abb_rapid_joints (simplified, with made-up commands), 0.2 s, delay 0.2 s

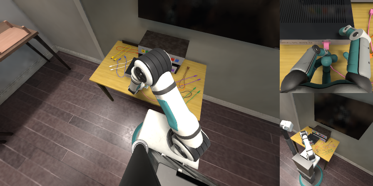R joints -59 48 117 74 -40 123, 464 377 835, 72 0 -69, -56 -59 -59, 49, tips 0 9 129, 62 -20 147, 39 53 147, 13 -18 86, 16 9 109. Torso joints 714. Base. Camera -2 212 1637, 39 15 -91, 37 -93 0
MoveAbsJ [-59.2,47.8,116.5,74.2,-39.9,123.3], v10, fine, tool0;
g_MoveTo 48.6;
Set_thumb [0.0,8.8,129.2];
Set_index [61.8,-20.0,146.7];
Set_middle [38.6,53.1,146.5];
Set_ring [13.3,-18.0,85.5];
Set_little [15.8,8.6,108.8];
Set_torso [713.6];
Set_base [0.0,0.0,0.0];

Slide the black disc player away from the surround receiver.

MoveAbsJ [-60.1,40.8,121.4,76.0,-37.3,119.2], v200, fine, tool0;
g_MoveTo 58.3;
Set_thumb [0.0,25.0,109.7];
Set_index [61.9,-20.2,146.6];
Set_middle [38.7,53.1,146.4];
Set_ring [12.0,-16.7,93.6];
Set_little [19.1,6.6,102.9];
Set_base [0.0,-0.1,0.0];
